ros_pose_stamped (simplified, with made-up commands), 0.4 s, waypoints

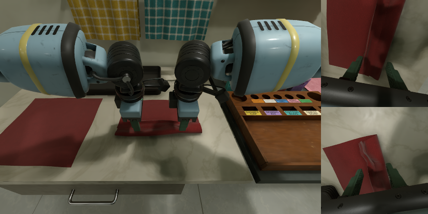R 516 -68 863, 13 -1 -99, -99 0 -13, 55. L 516 74 862, 14 1 -99, -99 -1 -14, 55. Base. Head 0 45. Camera 227 0 1206, 71 0 -71, 0 -100 0
right_pose: {position: {x: 0.5156, y: -0.0684, z: 0.8634}, orientation: {x: -0.704, y: 0.707, z: -0.050, w: 0.043}}
right_gripper: {position: 0.0546}
left_pose: {position: {x: 0.5163, y: 0.0744, z: 0.8617}, orientation: {x: -0.709, y: 0.702, z: -0.046, w: 0.050}}
left_gripper: {position: 0.0553}
base: {forward: 0.0000, left: 0.0000, turn_left: 0.000}
head: {pan: 0.001, tilt: 0.784}

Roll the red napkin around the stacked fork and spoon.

right_pose: {position: {x: 0.5139, y: -0.0658, z: 0.8540}, orientation: {x: -0.704, y: 0.702, z: -0.079, w: 0.074}}
right_gripper: {position: 0.0660}
left_pose: {position: {x: 0.5134, y: 0.0703, z: 0.8530}, orientation: {x: -0.707, y: 0.699, z: -0.076, w: 0.080}}
left_gripper: {position: 0.0662}
base: {forward: 0.0000, left: 0.0001, turn_left: 0.000}
